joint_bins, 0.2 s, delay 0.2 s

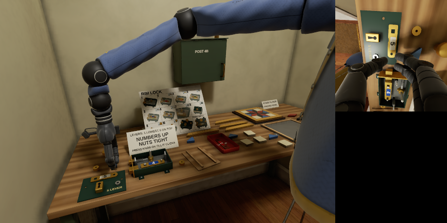R joints 94 1 -115 83 -65 10 -156, 735 178 68, -6 2 -100, 86 -51 -6, 16, tips 0 -20 177, 15 19 178, -15 19 178. Torso joints 731. Base. Camera 160 427 484, 66 -68 -34, -73 -68 -5

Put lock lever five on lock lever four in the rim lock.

127 126 128 124 128 129 127 28 128 128 128 128 128 128 128 128 128 128 128 128 128
